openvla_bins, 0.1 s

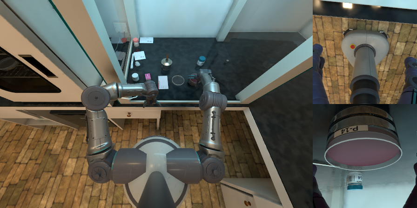R 287 -187 760, 11 -13 99, -98 -16 9, 83, tips 0 -58 91, 8 57 92, -8 57 92. L -27 10 634, 0 46 89, 100 0 0, 83, tips 0 50 96, 8 -49 97, -8 -49 97. Camera 642, 0 -46 -89

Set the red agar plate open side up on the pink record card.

128 128 130 128 128 128 255 128 128 128 128 128 128 128 128 128 128 128 128 128 128 128 255 128 128 128 128 128 128 128 128 128
